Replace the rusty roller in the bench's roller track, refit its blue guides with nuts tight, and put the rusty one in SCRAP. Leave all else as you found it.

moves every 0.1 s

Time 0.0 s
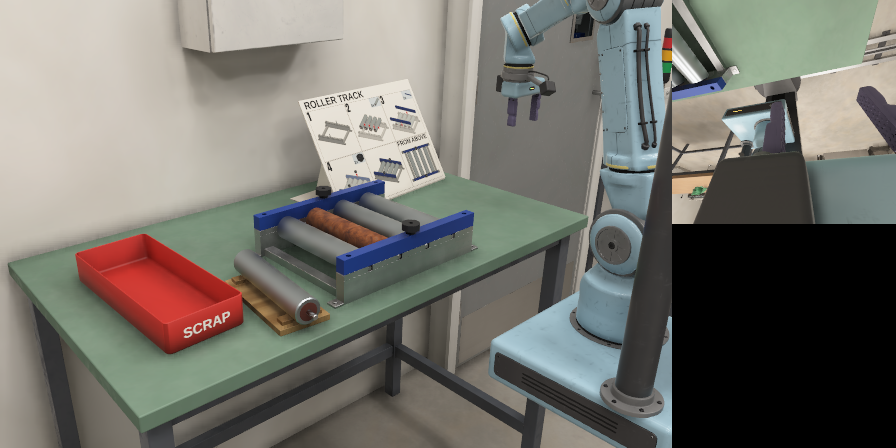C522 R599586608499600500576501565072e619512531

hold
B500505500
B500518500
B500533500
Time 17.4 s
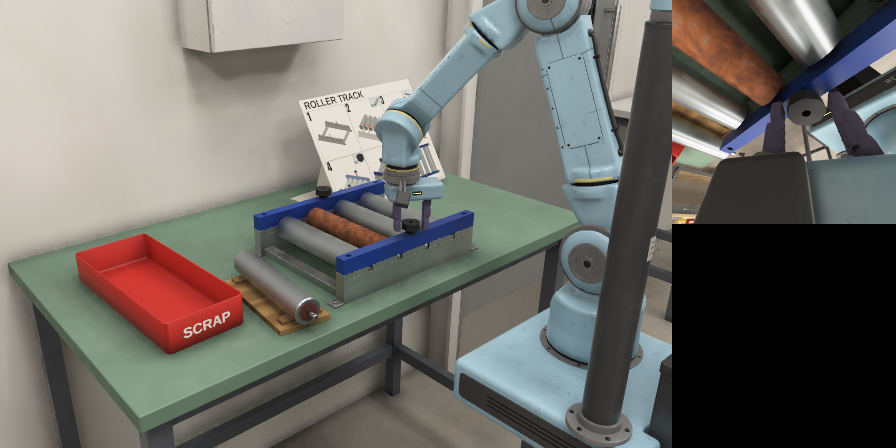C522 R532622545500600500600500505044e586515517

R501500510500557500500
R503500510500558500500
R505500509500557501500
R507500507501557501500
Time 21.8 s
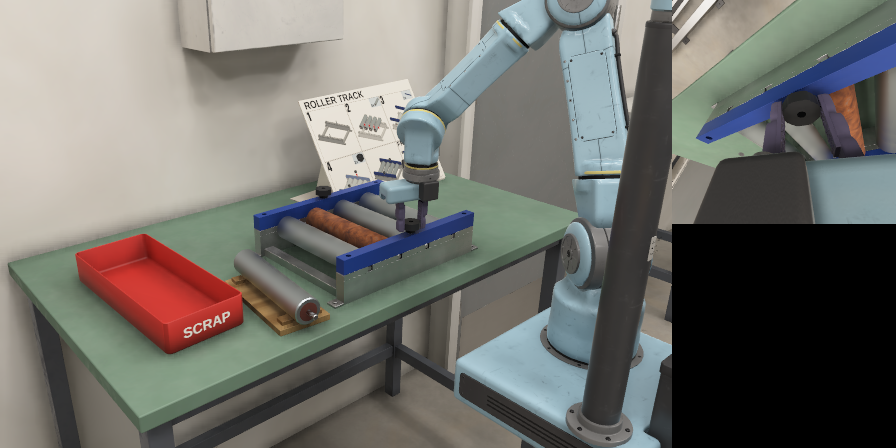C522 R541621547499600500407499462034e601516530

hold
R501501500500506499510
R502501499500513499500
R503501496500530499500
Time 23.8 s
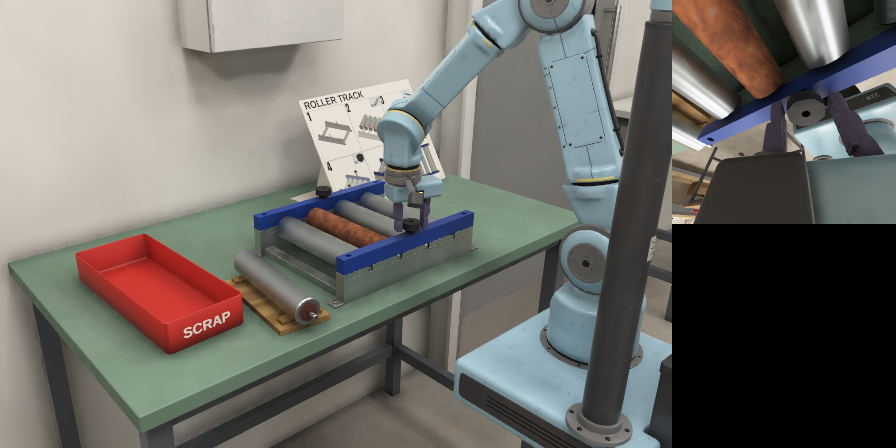C522 R532621544500600500596500528044e587514517

R499500510500556500500
R500500510500557501500
R503500510501556501500
R505500508500556500500
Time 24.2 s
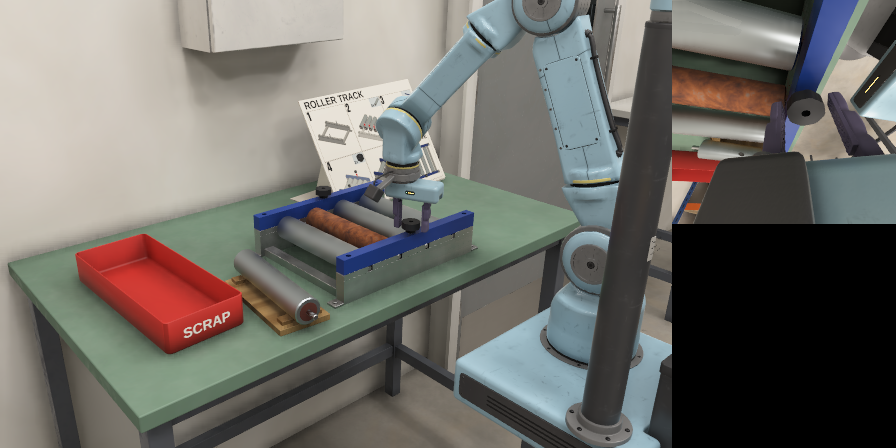C522 R533621548500600500584500446044e585515516

R506500507500558500500
R508500506500557501500
R510500504501556501500
R510499502500555500500
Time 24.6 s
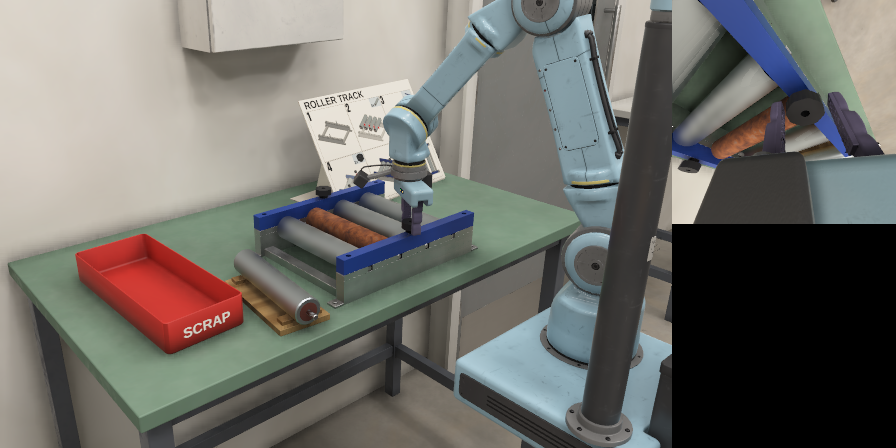C522 R536621550500600500515500401044e584514513

R508500498500554500500
R507500497500546500500
R504500497500526501500
R502500499500508500500
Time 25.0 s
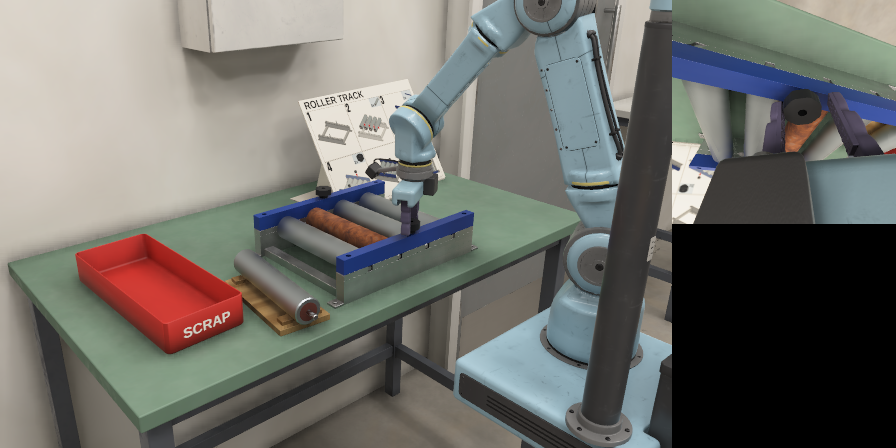C522 R539621550500600500462500408044e585514511

hold
hold
R499500499500495500460
R497500499500487500460
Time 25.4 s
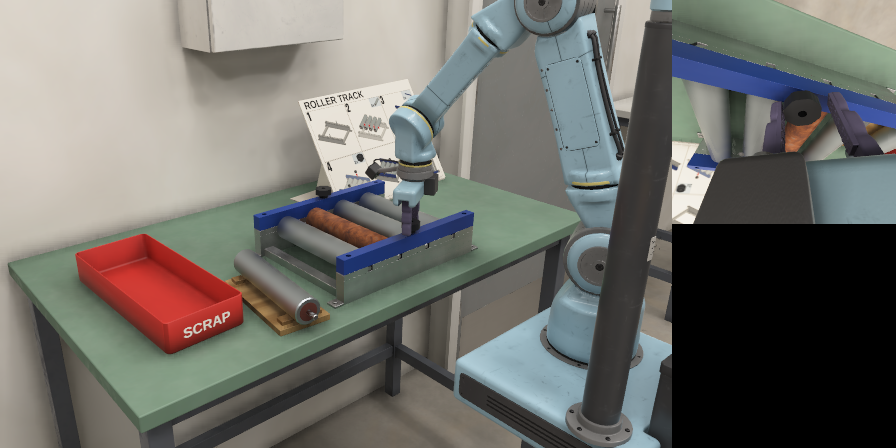C522 R539621549500600500467500406042e585514511

R495500500500470500460
R492500500500454500463
R491500499500446500500
R491500497500443500500
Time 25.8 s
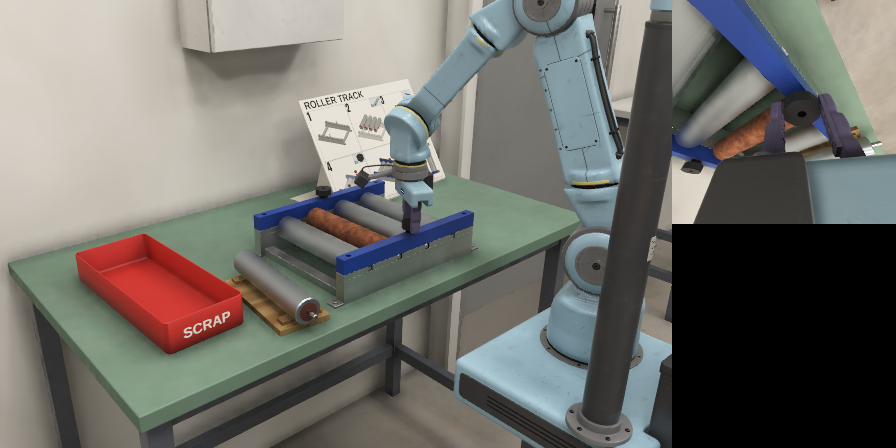C522 R536621549500600500533500406035e584514512

R492500495500442499500e502501509
R492500494500442499500
R494500493499442499500
R496500492499441499500
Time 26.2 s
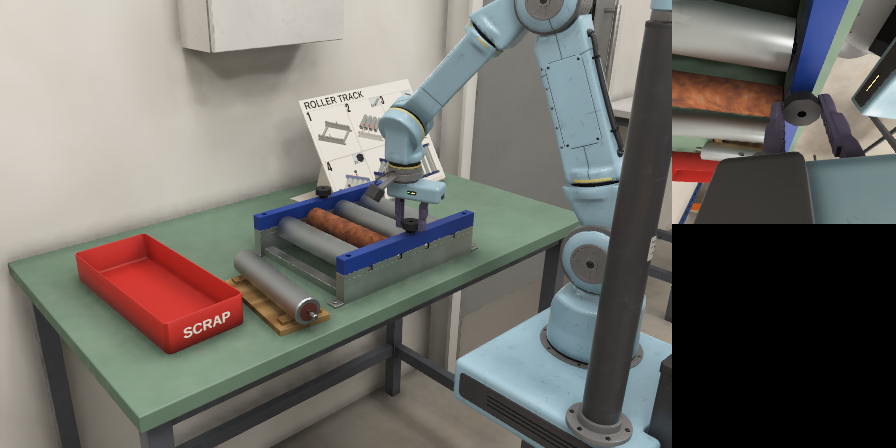C522 R533621547500600500593500463034e586514515

R497500491499442499500
R499500492500445499500
R501500492500446499500
R503500493500445498500
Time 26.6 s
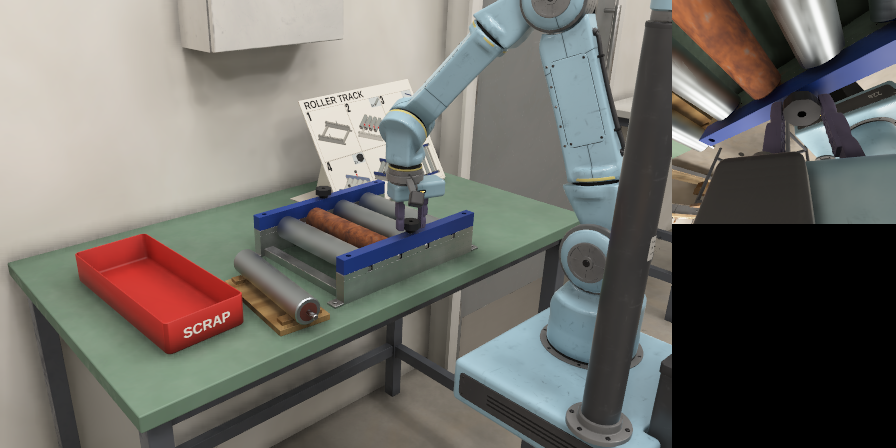C522 R533621544499600500594501535034e588514516

R504500493500445498500
R505500495500447498500
R506500496500448498500
R507501498501447498500
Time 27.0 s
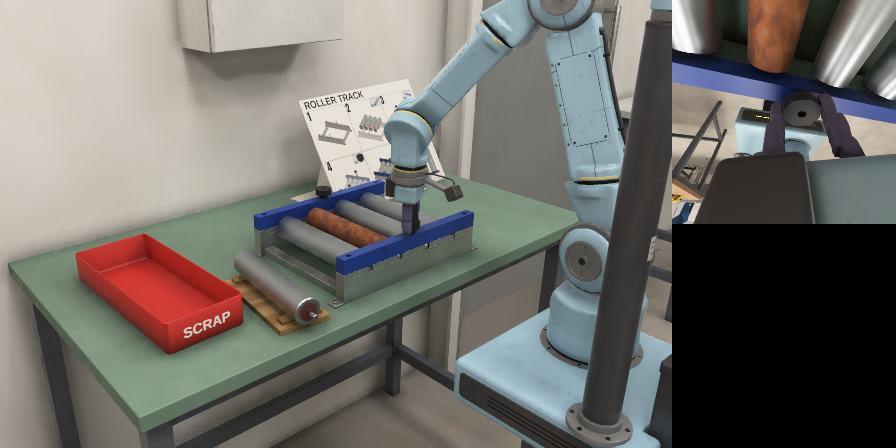C522 R536621541499600499531501595034e590514517

R507501499501448499500
R507501501500449499500e509500506
R507501502500449499500e509501507
R506501503500450499500e507500506
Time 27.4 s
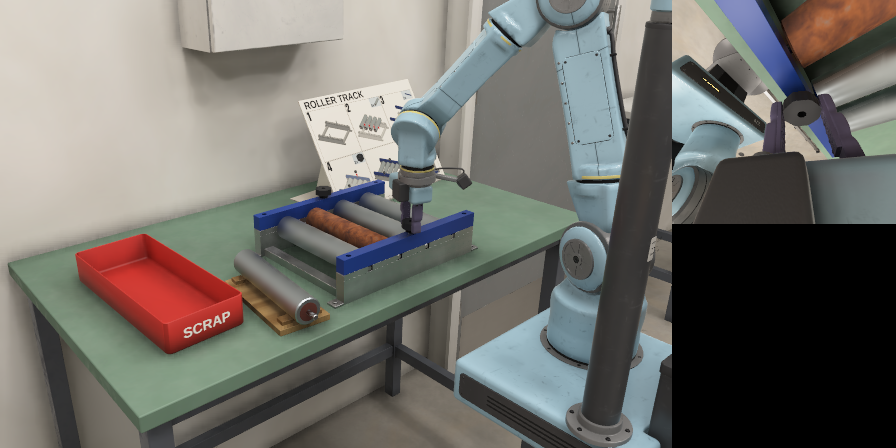C522 R539621541500600499455500590034e594513519

R505501505500450499500e506501507
R505501506500449499500e507501509
R504501507500448499500
R502501508500447499500
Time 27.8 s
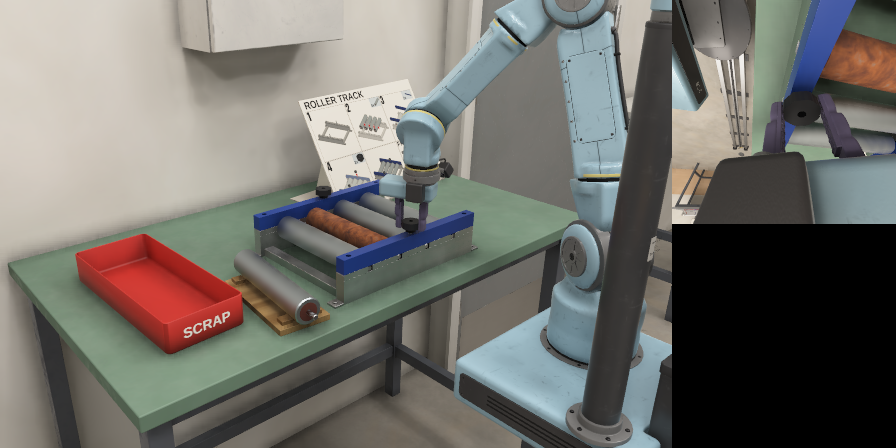C522 R541621544499600500406499533034e597514522

R500501508499448499500
R499501508499447498500
R498502507500454498500
R498502504500475499500
